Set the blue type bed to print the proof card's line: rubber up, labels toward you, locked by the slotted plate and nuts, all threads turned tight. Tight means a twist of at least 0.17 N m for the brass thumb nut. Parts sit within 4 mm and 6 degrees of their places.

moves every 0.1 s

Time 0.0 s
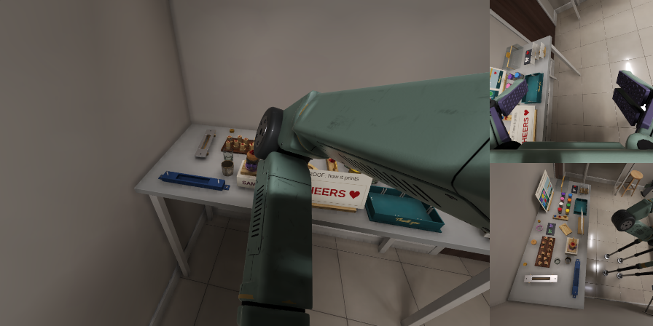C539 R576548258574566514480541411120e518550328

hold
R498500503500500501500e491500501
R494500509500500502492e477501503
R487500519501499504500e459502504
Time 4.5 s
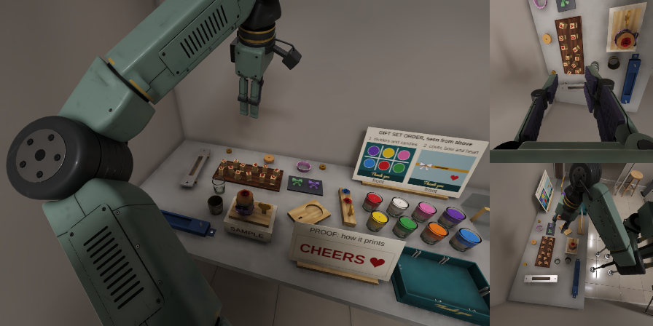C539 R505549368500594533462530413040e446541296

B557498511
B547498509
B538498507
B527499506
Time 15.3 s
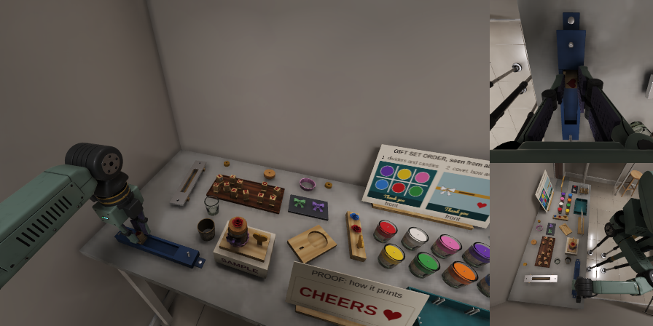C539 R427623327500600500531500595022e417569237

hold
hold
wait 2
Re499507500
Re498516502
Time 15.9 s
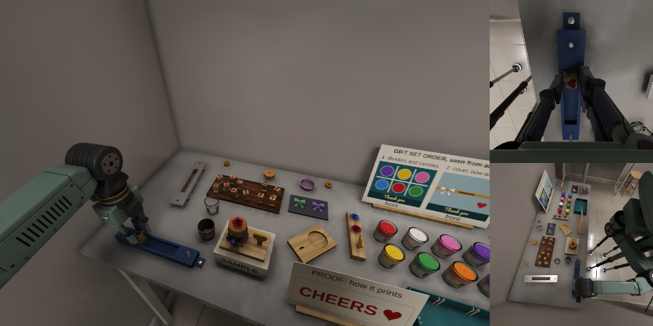C539 R427623327500600500531500595024e416570238

Re497523503
Re498523505
R500494500e498520504
R500488500e500509503
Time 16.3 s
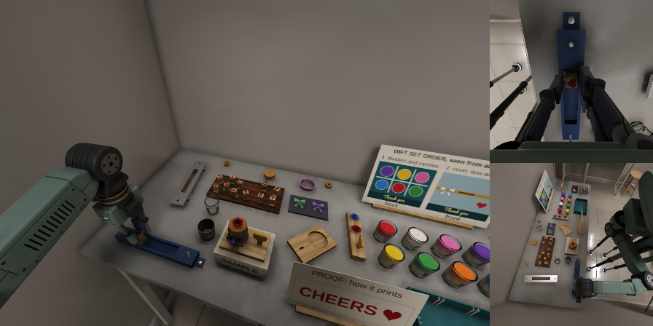C539 R427623327500600500531500595024e416579239

R500483500504499504500e500499496
R500483501509497508500e501502492
R503483506512494510500e500509492
R507489511513492509500e500511497
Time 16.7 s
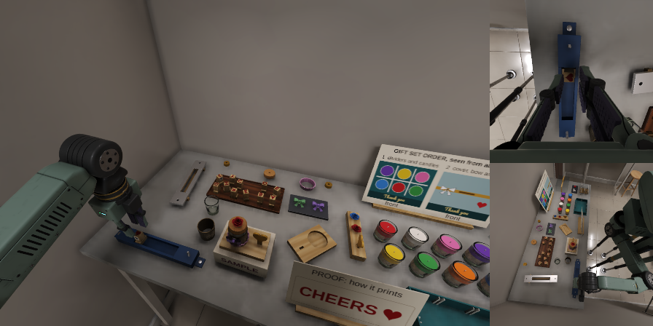C539 R427615328491599510527492596024e416581237

R514491520513489506500e500495503
R521494526512486503500e499493513
R527496532510484500500e499495528
R531498537508483496500
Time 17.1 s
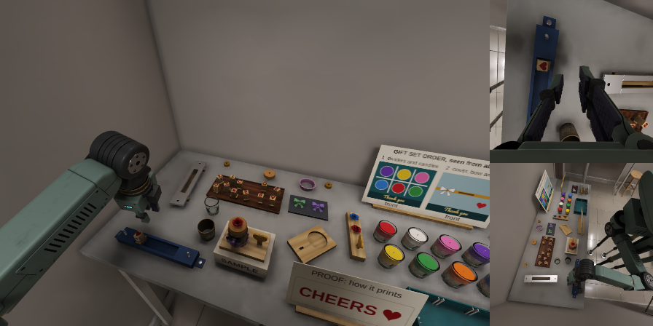C539 R435613338481595524509477597024e415580242

R533499539507482493500
R533500540507482492500
R533500540506483492500
R535500541506482491500
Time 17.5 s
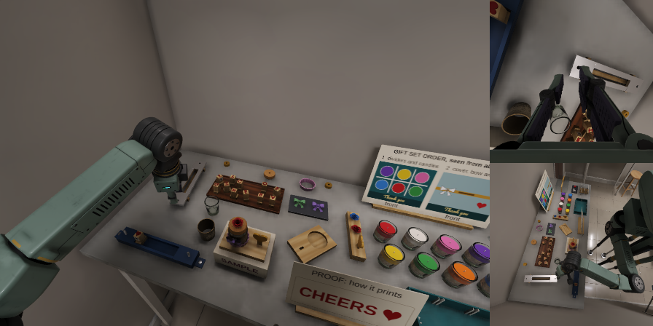C539 R449612355485595528482469593024e417579261

R534500540506482491500
R533500539506483492500
R534500540504483491500
R534500540502483491500
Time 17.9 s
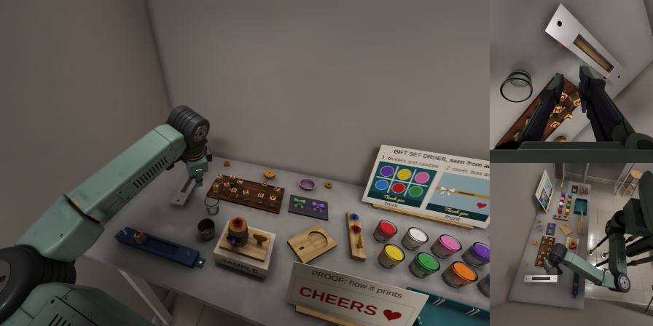C539 R462612369488594531458466584024e423579280

R531501536499483491500
R528501532495485491500
R520502523489488492500
R514502516485492494500
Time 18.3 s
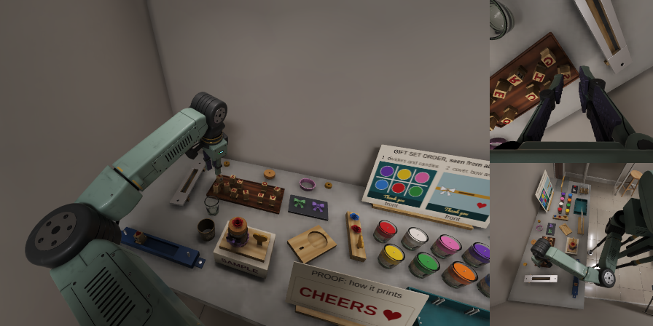C539 R474613384494597524436477574024e432578297

R508503508484495495500e522488526
R504504502486498496500e517484518
R501507499490499498500e510484509
R500511499495500499500e504488503
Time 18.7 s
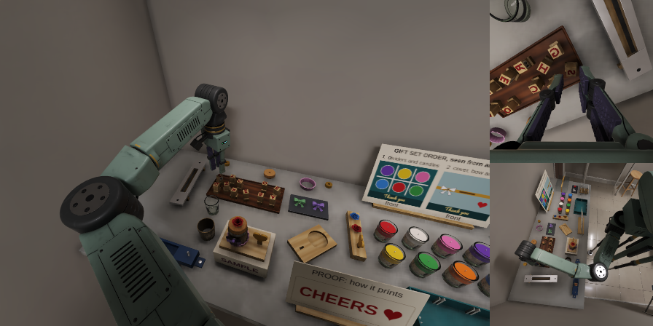C539 R477614387500600502431498572024e440572305

R499510500e500493499
Re499499499
hold
hold
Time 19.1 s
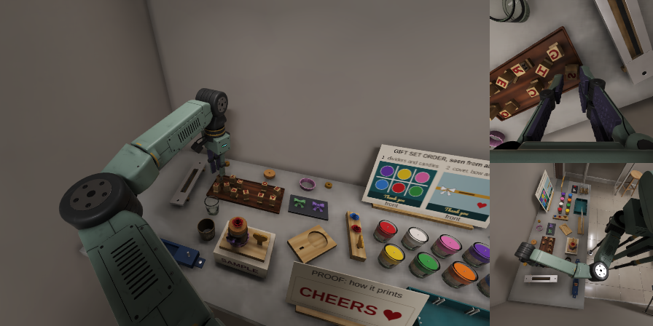C539 R477617387500600500431500572024e440571305

R499507499
R499513499
R499517500
R500516500
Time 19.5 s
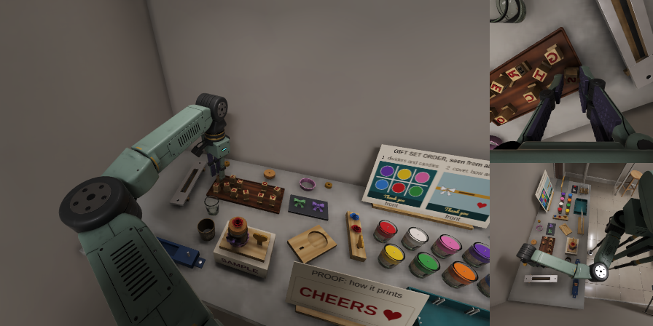C539 R476622386500600500431500572024e439573305

R500511500
hold
hold
R500500500500500500492
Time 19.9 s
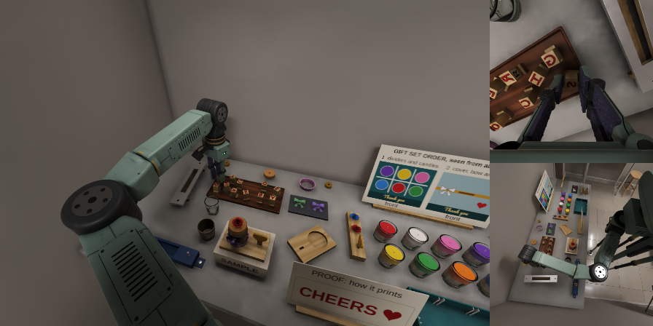C539 R476624386500600500431500572024e439574305

hold
hold
hold
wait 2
R500493500
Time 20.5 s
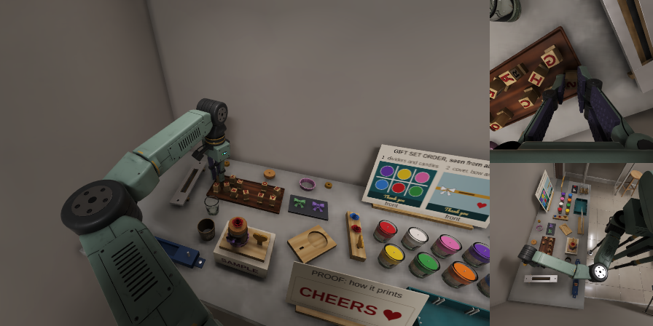C539 R476624386500600500431500572018e439574305

R500484499
R498473497503501501500
R495468494507502502500
R490472489511504504500
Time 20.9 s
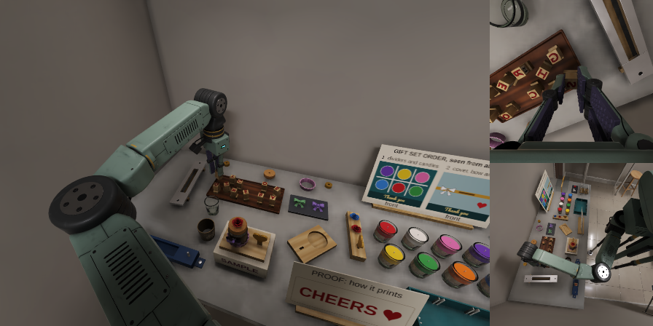C539 R475615385499600505432496573018e437569302

R486482483514506505500
R482488477514510506500
R479490472511513507500
R477492470507516508500
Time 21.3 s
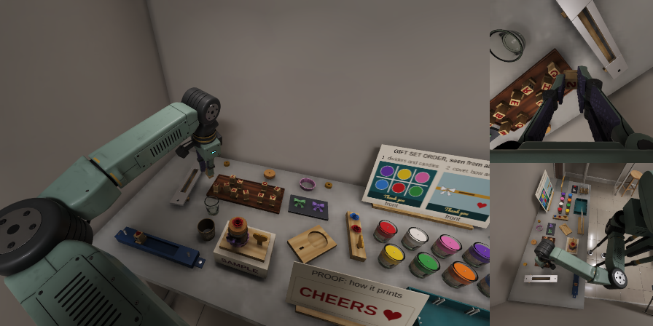C539 R468608376492597524443475579018e427567286

R476495469504517508500
R476497468501517508500
R476498468499517508500
R477499468497518508500
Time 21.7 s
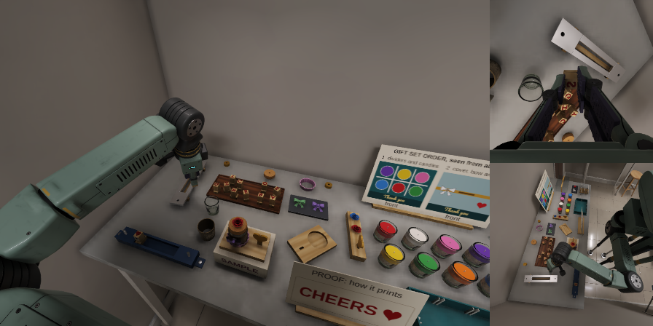C539 R460607365488594530464467587018e420567269

R476499468496519508500
R477500468495518507500
R476501468494518507500e495505468
R476502467492518506500
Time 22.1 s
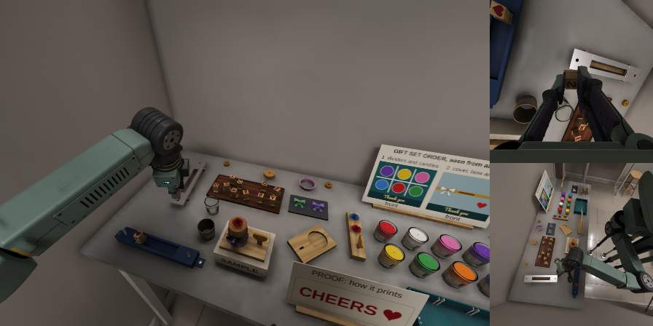C539 R450607351485595529492470595018e417568254

R475503467491518504500
R476503467490517501500
R476505466488516499500
R478506468487513497500e501498481
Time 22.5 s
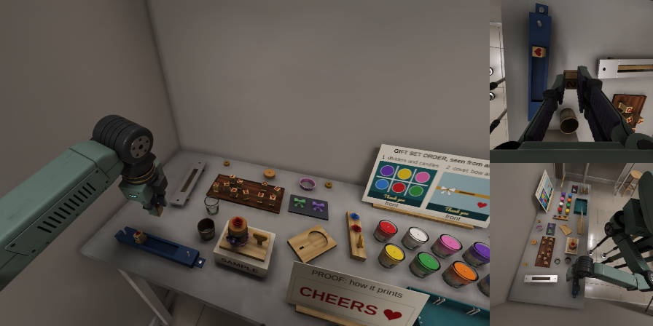C539 R439608336488598519521484597018e416570241

R480509471486511494500e502490483
R485514478487507493500e502490492
R489520484489504493500
R495521492494501496500
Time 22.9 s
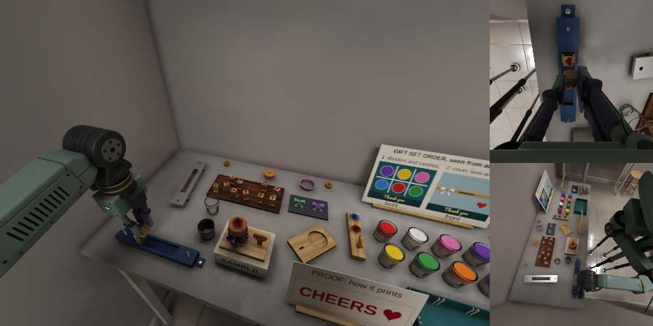C539 R432614326499600502531498595018e417568237

R499518498
R501510500
hold
R500500500
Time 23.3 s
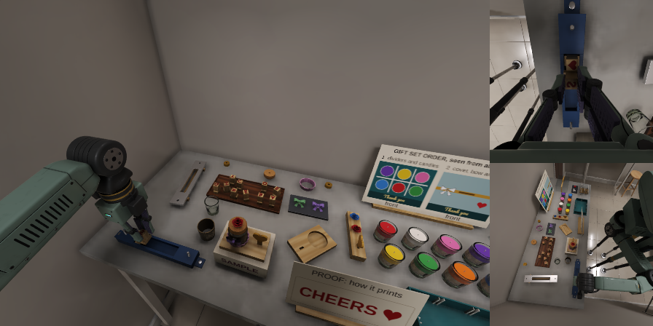C539 R432619325500600500531500595018e416570237

hold
R499501500
R498503501
R498506501
R499508501
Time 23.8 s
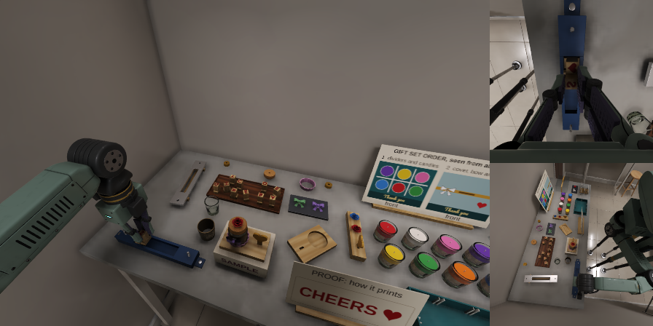C539 R431620325500600500531500595018e416571237

R499509501
R499509501
R499510501
hold
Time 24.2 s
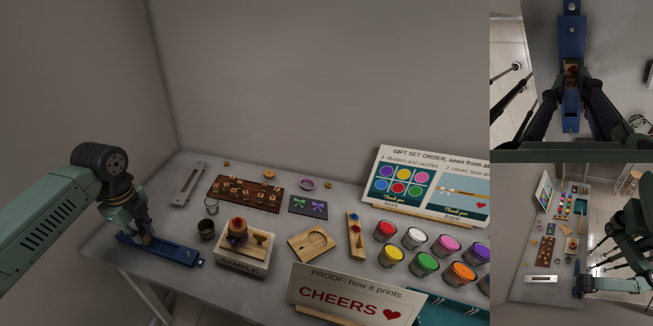C539 R431623326500600500531500595018e416572237

R499508500
hold
hold
R500501500500500500506
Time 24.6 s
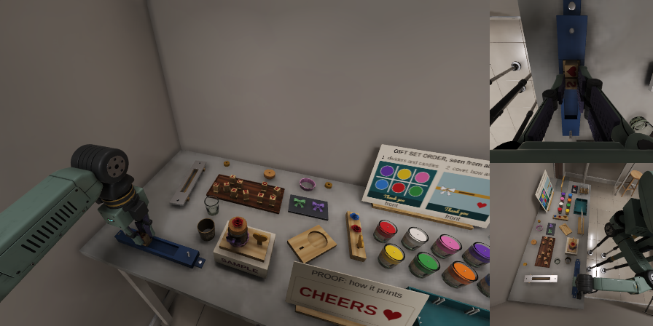C539 R431623326500600500531500595018e416573237

hold
hold
hold
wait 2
R500493500
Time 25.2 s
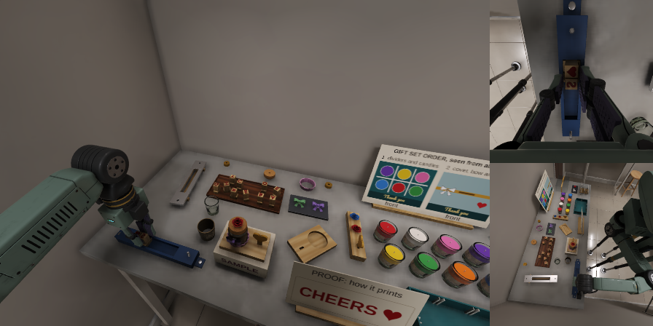C539 R431623325500600500531500595024e416573237

R501485501500501500500
R505478505504504503500
R510476509508508506500
R515477512509512508500
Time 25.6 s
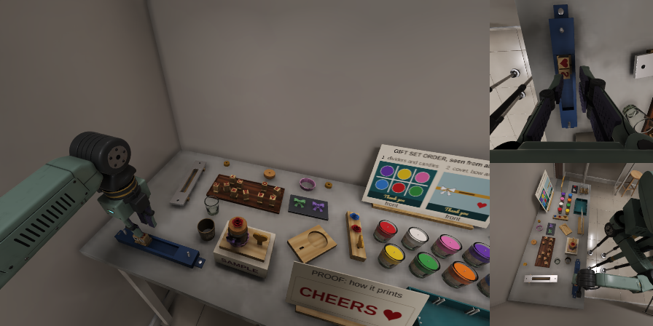C539 R434614328495600508538495592024e417569236

R519480515509514509500
R522484516508516508500
R522487517506517507500
R522490517504518506500
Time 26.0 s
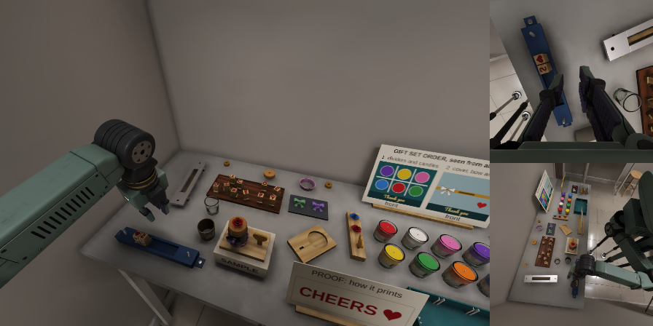C539 R442608335487597520559492580024e417566239

R523492518503519506500
R524494518502519505500
R523495517501518504500
R523496517501519504500
